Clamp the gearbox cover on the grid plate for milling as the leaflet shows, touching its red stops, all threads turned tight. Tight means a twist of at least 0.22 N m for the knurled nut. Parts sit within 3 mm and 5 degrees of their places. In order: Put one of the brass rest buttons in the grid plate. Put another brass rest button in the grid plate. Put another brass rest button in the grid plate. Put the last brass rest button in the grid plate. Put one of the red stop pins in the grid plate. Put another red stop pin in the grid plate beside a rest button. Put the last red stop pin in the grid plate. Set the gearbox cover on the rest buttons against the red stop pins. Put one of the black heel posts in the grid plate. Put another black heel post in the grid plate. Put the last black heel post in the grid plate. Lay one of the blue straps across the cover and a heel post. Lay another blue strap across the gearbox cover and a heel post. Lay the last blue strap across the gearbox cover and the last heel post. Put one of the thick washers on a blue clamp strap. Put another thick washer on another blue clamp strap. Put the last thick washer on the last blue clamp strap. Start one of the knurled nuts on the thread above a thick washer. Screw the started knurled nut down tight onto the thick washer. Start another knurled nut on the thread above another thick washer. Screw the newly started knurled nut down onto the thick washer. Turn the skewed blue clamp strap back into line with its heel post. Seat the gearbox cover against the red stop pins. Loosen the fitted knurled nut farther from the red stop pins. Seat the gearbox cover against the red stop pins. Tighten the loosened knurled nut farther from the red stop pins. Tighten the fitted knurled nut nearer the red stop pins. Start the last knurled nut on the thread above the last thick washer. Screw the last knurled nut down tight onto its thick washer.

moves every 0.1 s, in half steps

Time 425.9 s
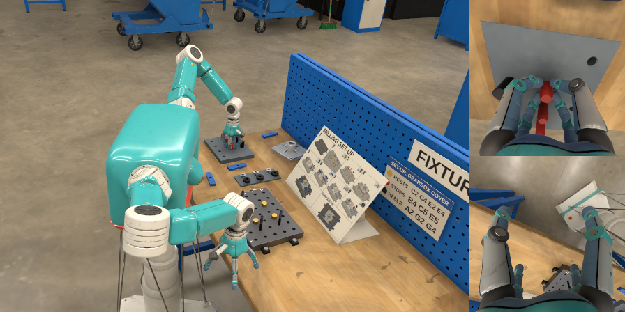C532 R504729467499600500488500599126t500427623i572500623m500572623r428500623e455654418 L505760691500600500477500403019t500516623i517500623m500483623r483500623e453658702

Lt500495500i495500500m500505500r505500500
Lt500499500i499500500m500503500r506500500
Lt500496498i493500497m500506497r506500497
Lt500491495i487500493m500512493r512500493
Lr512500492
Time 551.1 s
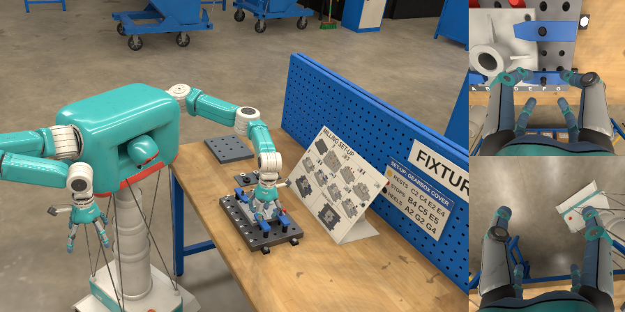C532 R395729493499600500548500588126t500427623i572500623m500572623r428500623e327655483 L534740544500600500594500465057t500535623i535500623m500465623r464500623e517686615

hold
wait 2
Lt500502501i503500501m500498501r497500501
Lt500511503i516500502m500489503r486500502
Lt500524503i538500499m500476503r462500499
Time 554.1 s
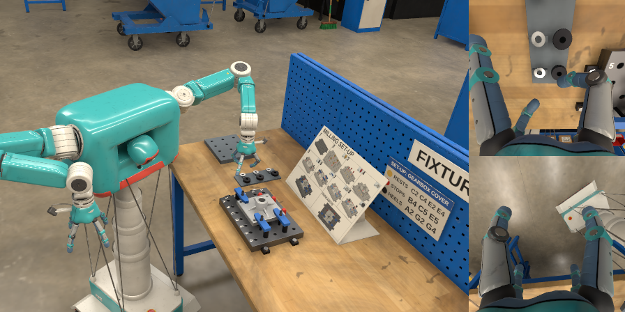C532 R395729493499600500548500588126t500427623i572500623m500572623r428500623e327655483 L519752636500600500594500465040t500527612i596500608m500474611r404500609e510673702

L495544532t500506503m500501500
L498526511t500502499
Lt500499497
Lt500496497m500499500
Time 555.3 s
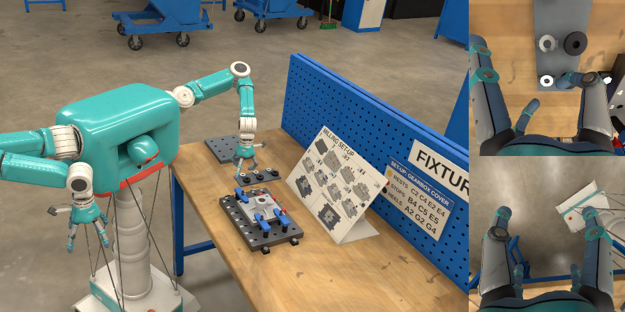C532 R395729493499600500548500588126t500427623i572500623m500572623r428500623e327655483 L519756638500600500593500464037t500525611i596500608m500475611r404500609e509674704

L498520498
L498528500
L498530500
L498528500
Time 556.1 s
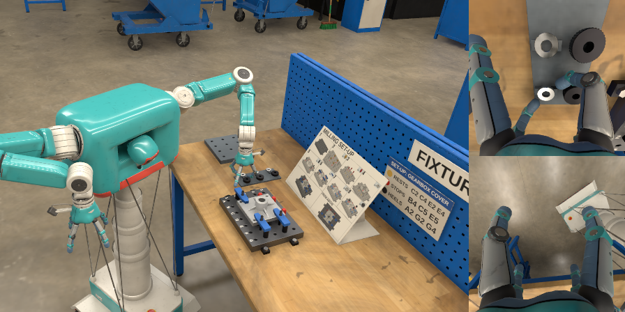C532 R395729493499600500548500588126t500427623i572500623m500572623r428500623e327655483 L519767638500600500593500465037t500525611i596500608m500475611r404500609e512679701

hold
hold
Lt500495500m500505500
hold
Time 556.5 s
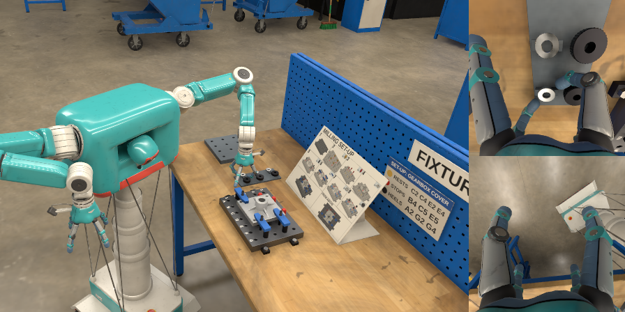C532 R395729493499600500548500588126t500427623i572500623m500572623r428500623e327655483 L519767638500600500593500465036t500525611i596500608m500476611r404500609e512679701

Lm500505500
Lt500497500m500505500
Lt500497500m500505500
Lt500497500m500505500
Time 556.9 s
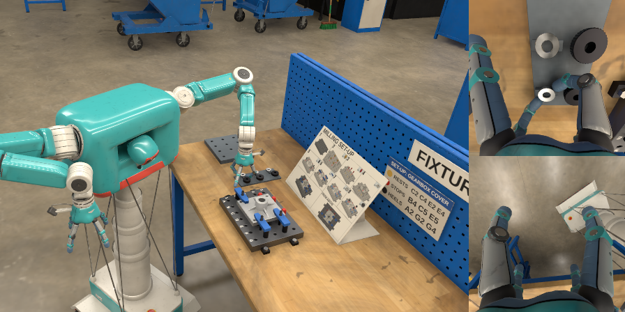C532 R395729493499600500548500588126t500427623i572500623m500572623r428500623e327655483 L519767638500600500593500465025t500519611i596500608m500482611r404500609e512679701

Lt500496500m500505500
Lt500500499m500502499
Lt500498497i497500502m500505496r502500501
Li495500504r505500504
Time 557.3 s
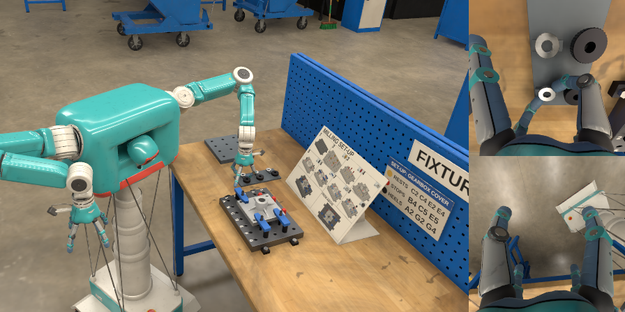C532 R395729493499600500548500588126t500427623i572500623m500572623r428500623e327655483 L519767638500600500593500465022t500519611i596500609m500483611r405500609e512679701

Lt500496498i495500504m500506497r505500504
Li495500504r505500504
Lt500497500i495500504m500504499r505500504
Lt500498500i495500504r505500504
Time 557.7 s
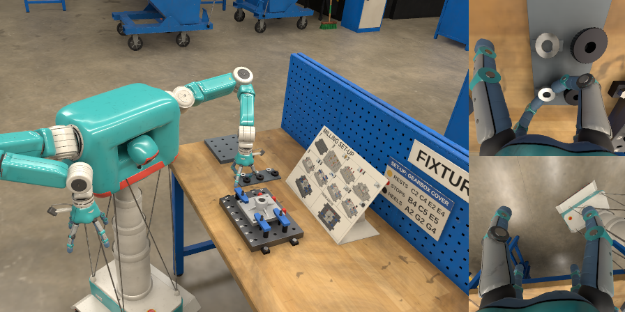C532 R395729493499600500548500588126t500427623i572500623m500572623r428500623e327655483 L519767638500600500594500465021t500518611i590500614m500484611r410500614e512679701

Lt500498499i495500503
L498496500i497500502r501500501
L498490500i499500500r499500499
L500484500r497500498
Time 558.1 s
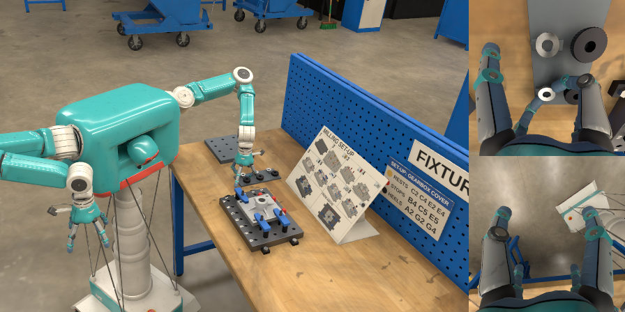C532 R395729493499600500548500588126t500427623i572500623m500572623r428500623e327655483 L519766638500600500594500465021t500518611i585500617m500484611r412500616e511679702

L500480500
L500470498
L501456496
L505440476500510500500
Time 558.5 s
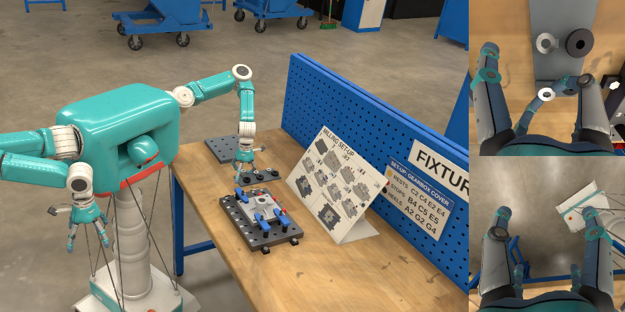C532 R395729493499600500548500588126t500427623i572500623m500572623r428500623e327655483 L519760637500600500593500464021t500518611i586500616m500484611r411500614e510676702

L508424447500530500500
L512422417500546500500
L515432396500556500500
L516446381500562500500
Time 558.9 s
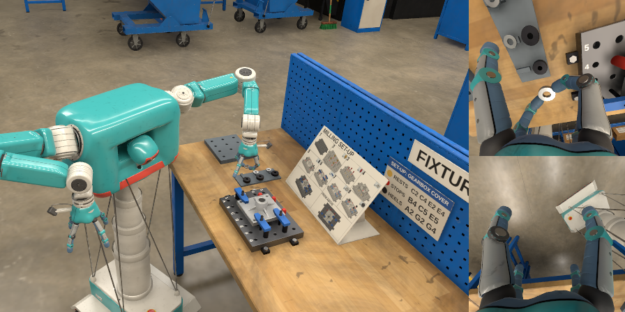C532 R395729493499600500548500588126t500427623i572500623m500572623r428500623e327655483 L521747624500600500582500443021t500518611i586500616m500484611r410500614e517678692

L517458377500562500500
L518466373500562498500e540518378
L518474373500562498500
L518482373500562498500
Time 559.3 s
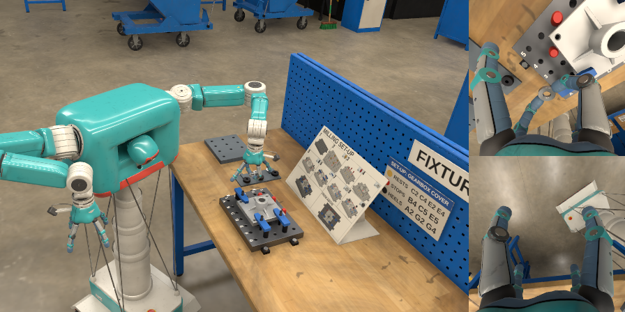C532 R395729493499600500548500588126t500427623i572500623m500572623r428500623e327655483 L526738594500600500542500409021t500518611i586500616m500484611r410500614e526682666

L518490373500562500500
L518494371498562500500i500500501m500504497
L518496371498562498500i499500501m500505497
L517500377498560498500t500496498i497500502m500506496r501500500
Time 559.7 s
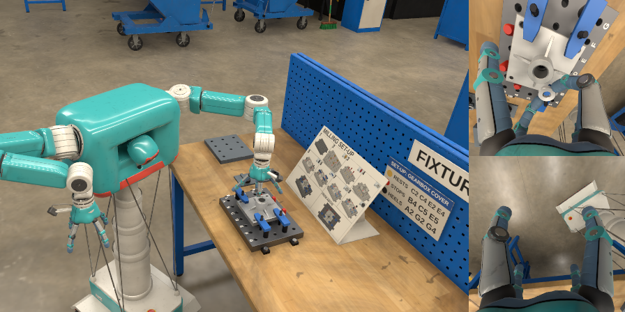C532 R395729493499600500548500588126t500427623i572500623m500572623r428500623e327655483 L530737566499600500497500400021t500518611i587500616m500484611r410500614e526685638

L515508388500556498500i498500501r502500501
L513520415500542498500i497500502m500506497r502500501
L509528449498524498500i496500502r505500503
L505524478r506500504
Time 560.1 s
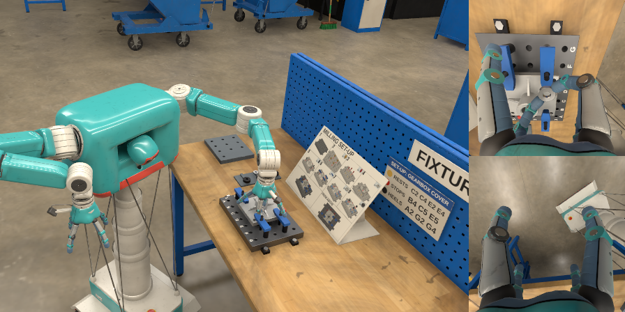C532 R395729493499600500548500588126t500427623i572500623m500572623r428500623e327655483 L533741547499600501466500406020t500518611i583500618m500484611r413500616e518687617

L503512495498502498500
Li498500501r505500503
hold
hold
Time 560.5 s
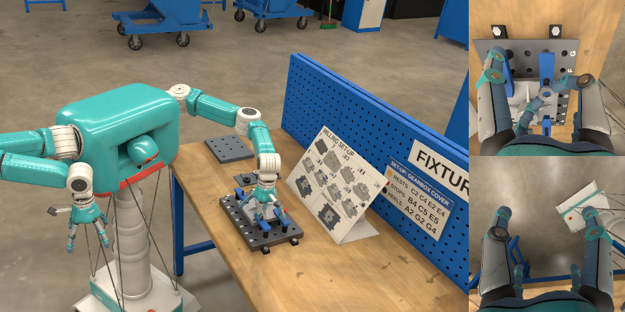C532 R395729493499600500548500588126t500427623i572500623m500572623r428500623e327655483 L533742546499600500465500406020t500518611i580500620m500484611r419500619e517688617

hold
L498506502
L498516502
L500518502
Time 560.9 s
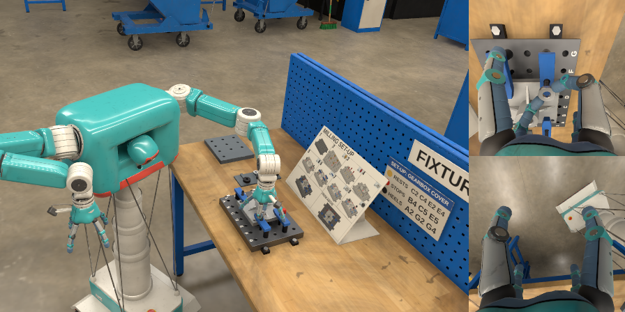C532 R395729493499600500548500588126t500427623i572500623m500572623r428500623e327655483 L533744546500600500465500406020t500518611i579500620m500484611r420500620e518689617

L500518502
L498516502
L498514500
L498512500
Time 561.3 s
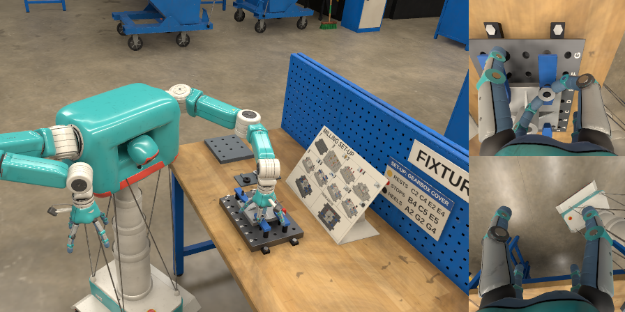C532 R395729493499600500548500588126t500427623i572500623m500572623r428500623e327655483 L533748546500600500465500406020t500518611i579500620m500484611r420500620e517691617

L498510500
L498506500
hold
hold
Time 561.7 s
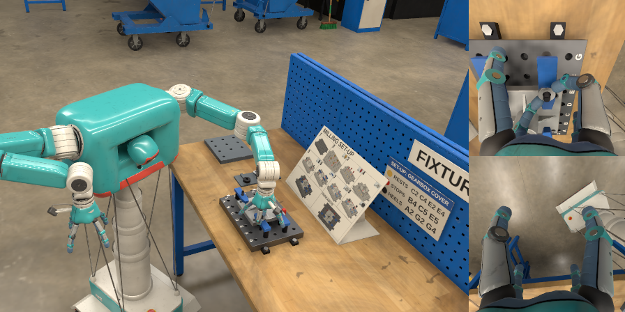C532 R395729493499600500548500588126t500427623i572500623m500572623r428500623e327655483 L533750546500600500465500406020t500518611i579500620m500484611r420500620e517692617

hold
hold
hold
L498496502
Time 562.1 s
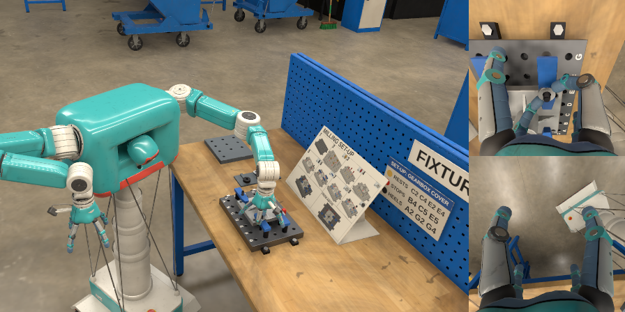C532 R395729493499600500548500588126t500427623i572500623m500572623r428500623e327655483 L533750546500600500465500406020t500518611i579500620m500484611r420500620e517692617

hold
L498496502
hold
hold
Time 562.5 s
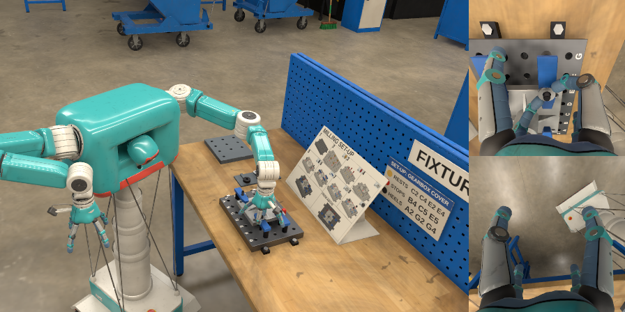C532 R395729493499600500548500588126t500427623i572500623m500572623r428500623e327655483 L533750546500600500465500406020t500518611i579500620m500484611r420500620e517692617

Lt500498499m500503499
L498494500t500499500m500501500
Lt500502500m500499500
Lt500503500m500497500
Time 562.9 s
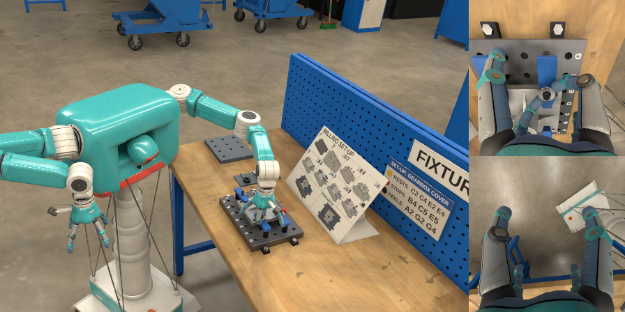C532 R395729493499600500548500588126t500427623i572500623m500572623r428500623e327655483 L533750546500600500465500406022t500519612i579500620m500483612r420500620e517692617

Lt500504500m500496499
L500496502t500507500i505500497m500492500r495500497
L500494502t500504500i510500494m500493500r490500494
L498490500i511500493r489500493
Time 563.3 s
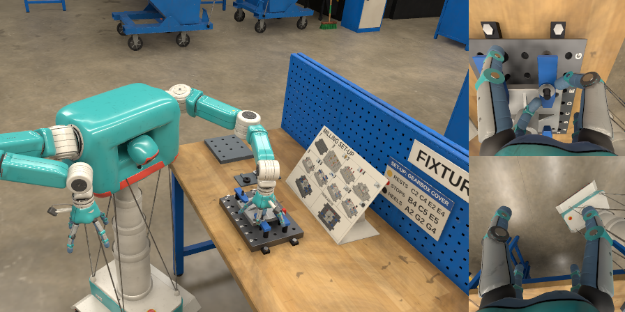C532 R395729493499600500548500588126t500427623i572500623m500572623r428500623e327655483 L533750546500600500465500406034t500525612i583500618m500477611r416500618e517692617

L498476500i510500493r490500493
L499460506i508500494
L500452527i507500495r496500497
L500454553500504500500r496500497
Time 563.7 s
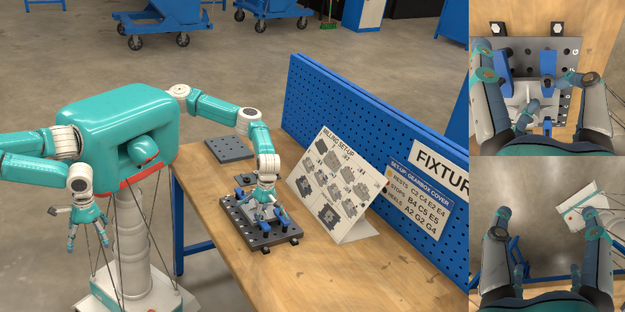C532 R395729493499600500548500588126t500427623i572500623m500572623r428500623e327655483 L533743548500600500465500406037t500525612i594500611m500475611r407500611e519688620

L501468586500510500500
L501482613500514500500
L500490625500516500500
L501494629500516500500
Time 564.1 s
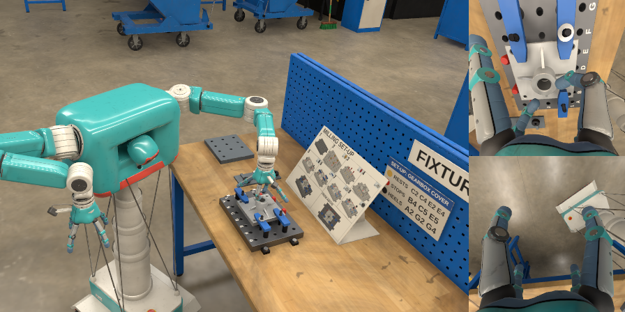C532 R395729493499600500548500588126t500427623i572500623m500572623r428500623e327655483 L533738570500600499456499410037t500525612i596500609m500475611r404500609e526685643

L501498629500518502500
L501498629500518502500
L500500627502516500500
L500500627502516500500
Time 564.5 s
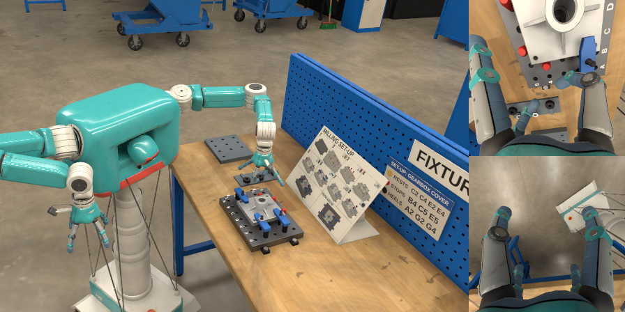C532 R395729493499600500548500588126t500427623i572500623m500572623r428500623e327655483 L534739598501600500445500416037t500525612i596500609m500475611r404500609e526682670

L500506627500518502500
L500514627500518502500
L500524625500516500500
L501532619500516500500
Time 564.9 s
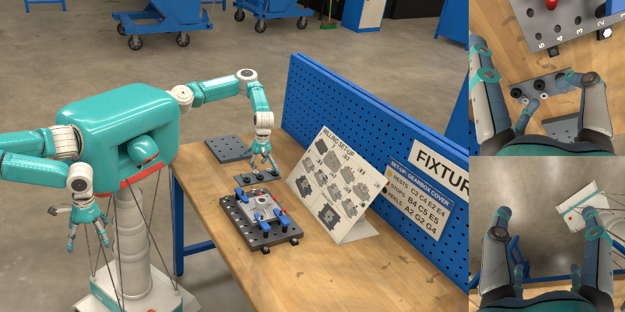C532 R395729493499600500548500588126t500427623i572500623m500572623r428500623e327655483 L534742625500600499435500424037t500525612i596500609m500475611r404500609e516676694

L500546607502516500500
L500556588502514500500
L501554557500510500500
L500542529500506500500
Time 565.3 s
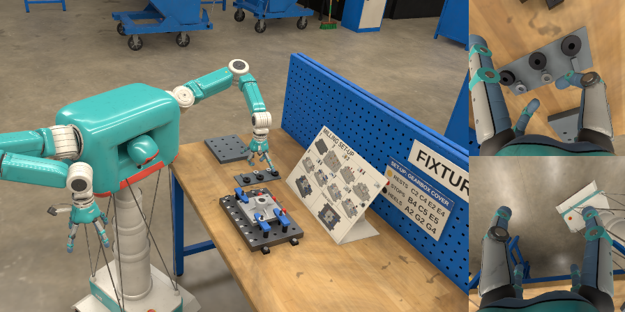C532 R395729493499600500548500588126t500427623i572500623m500572623r428500623e327655483 L534753644500600500428500431037t500525612i596500609m500475611r404500609e507672705

L500522508
hold
L500498500
hold
L500500500
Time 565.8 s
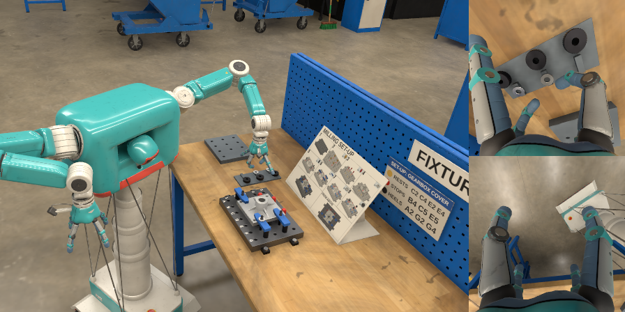C532 R395729493499600500548500588126t500427623i572500623m500572623r428500623e327655483 L534756645500600500427500432037t500525612i596500609m500475611r404500609e507673705

L498508500
L498518500
L500526500
L500530500
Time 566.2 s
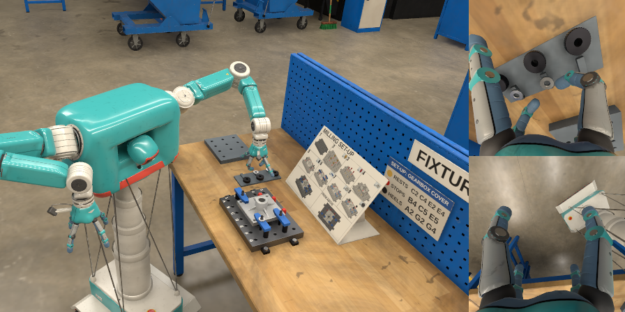C532 R395729493499600500548500588126t500427623i572500623m500572623r428500623e327655483 L534760645500600500427500432037t500525612i596500609m500475611r404500609e508675705

L498528500
L498524500
L498516500
L500510500e503500497
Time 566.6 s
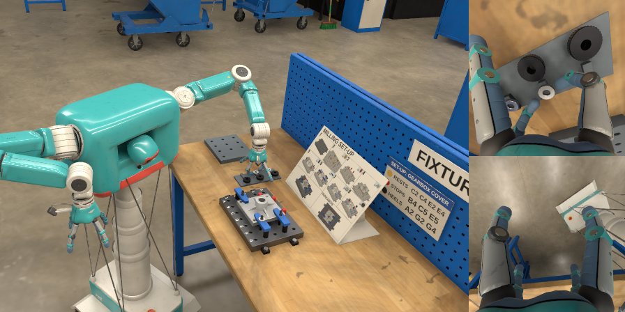C532 R395729493499600500548500588126t500427623i572500623m500572623r428500623e327655483 L533766645500600500427500432037t500525612i596500609m500475611r404500609e510678704

L500504500
hold
hold
hold
Lt500495500m500505500
